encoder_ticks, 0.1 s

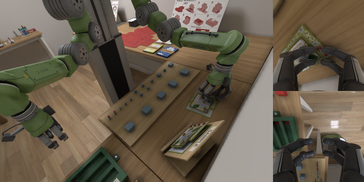R joints 56 -27 96 41 123 146 -115, 300 -515 910, 0 4 -100, -100 -1 0, 22, tips 18 -19 131, 18 19 130, -18 19 131, -18 -19 130. L joints -9 27 30 39 49 -118 -78, 617 69 807, -2 -17 -99, 61 78 -14, 12, tips 19 14 131, 18 -14 131, -18 -14 131, -18 14 131. Torso joints 680. Base. Camera 731 -429 1312, -60 43 -67, 70 69 -18
2688,1737,3145,2516,3444,3710,743,22,18,-19,131,18,19,130,-18,19,131,-18,-19,130,1945,2360,2391,2491,2609,708,1164,12,19,14,131,18,-14,131,-18,-14,131,-18,14,131,680,0,0,2048

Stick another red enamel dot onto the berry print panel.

2689,1737,3145,2516,3444,3710,742,22,18,-20,131,18,19,130,-18,19,130,-18,-19,130,1933,2341,2407,2510,2584,704,1181,12,19,14,131,18,-14,131,-18,-14,131,-18,14,131,680,0,0,2048
